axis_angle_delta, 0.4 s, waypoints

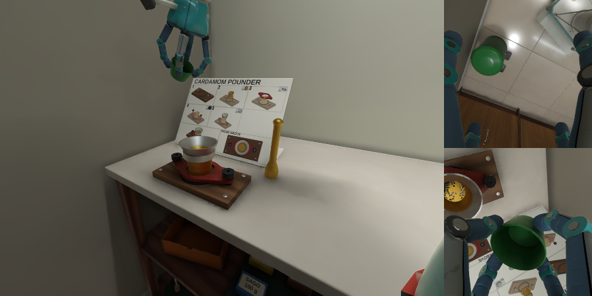R 534 -262 286, 46 4 -89, 70 -63 33, 45, tips 0 -28 123, 29 0 123, 0 30 123, -30 0 123. L 352 319 320, 0 0 -100, 0 -100 0, 126, tips 0 73 123, 73 0 123, 0 -73 123, -73 0 123. Base. Head -40 23. Camera 147 -60 263, 71 -59 -39, -64 -77 0

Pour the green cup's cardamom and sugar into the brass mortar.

right position: 1.0 -2.6 10.8; rotation: -0.72 0.24 0.65 6.9; gripper: 3.0; thumb: 0.0 0.8 -0.2; index: -1.4 0.3 -0.5; middle: 0.0 -1.5 -0.5; ring: 1.4 0.3 -0.5
left position: 0.0 0.0 0.0
